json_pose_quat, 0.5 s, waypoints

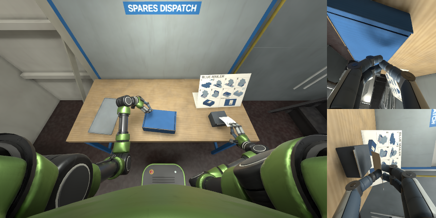R 407 -477 964, 98 11 -17, 17 2 98, 0, tips 0 -6 144, 12 6 146, -12 6 146. L 549 101 940, -7 -64 -77, 99 2 -11, 0, tips 0 3 144, 12 -6 146, -12 -4 146. Base. Head 0 58. Camera 101 -1 1668, 53 0 -85, 0 -100 0
{"right": {"position": [0.407, -0.477, 0.964], "rotation": [0.429, 0.511, 0.571, 0.478], "gripper": 0.000, "thumb": [0.000, -0.006, 0.144], "index": [0.012, 0.006, 0.146], "middle": [-0.012, 0.006, 0.146]}, "left": {"position": [0.549, 0.101, 0.940], "rotation": [0.204, 0.643, 0.686, -0.273], "gripper": 0.000, "thumb": [0.000, 0.003, 0.144], "index": [0.012, -0.006, 0.146], "middle": [-0.012, -0.004, 0.146]}, "base": [0.000, 0.000, 0.000], "head": [0.001, 1.011]}

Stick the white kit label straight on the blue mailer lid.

{"right": {"rotation": [0.429, 0.510, 0.571, 0.479], "gripper": 0.001, "thumb": [0.000, 0.003, 0.140], "index": [0.012, -0.002, 0.142], "middle": [-0.012, -0.002, 0.142]}, "left": {"position": [0.550, 0.102, 0.939], "thumb": [0.000, 0.001, 0.144], "index": [0.012, -0.005, 0.146], "middle": [-0.012, -0.001, 0.145]}}
